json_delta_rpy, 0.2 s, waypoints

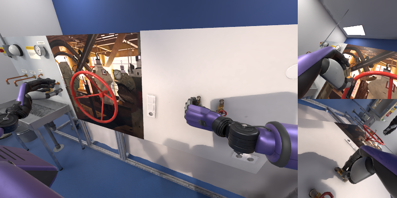R 829 -37 1165, 100 2 -1, -2 95 -30, 5, tips 29 64 217, 37 98 221, 7 91 218, -22 89 213, -48 92 191. L 588 965 1266, 99 -11 -7, -13 -83 -54, 60, tips 26 -39 217, 37 -125 219, 7 -125 219, -22 -126 213, -48 -130 191. Camera 131 34 1558, 82 33 -47, 37 -93 -1

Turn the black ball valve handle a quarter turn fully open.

{"right": {"position": {"x": 0.6, "y": -0.6, "z": -0.1}, "rotation": {"roll": -0.8, "pitch": -0.3, "yaw": -0.3}, "grip": 0.00, "thumb": {"thumb_x": -5.3, "thumb_y": 29.2, "thumb_z": -11.1}, "index": {"index_x": -2.0, "index_y": -30.0, "index_z": -12.0}, "middle": {"middle_x": 0.1, "middle_y": -1.5, "middle_z": -0.7}, "ring": {"ring_x": 0.0, "ring_y": -0.1, "ring_z": 0.0}, "little": {"little_x": 0.1, "little_y": 0.7, "little_z": 0.0}}, "left": {"position": {"x": -0.4, "y": 0.0, "z": 0.3}, "rotation": {"roll": 0.0, "pitch": 0.0, "yaw": 0.1}, "thumb": {"thumb_x": -0.4, "thumb_y": -0.7, "thumb_z": 0.0}, "little": {"little_x": 0.0, "little_y": -0.1, "little_z": 0.0}}}
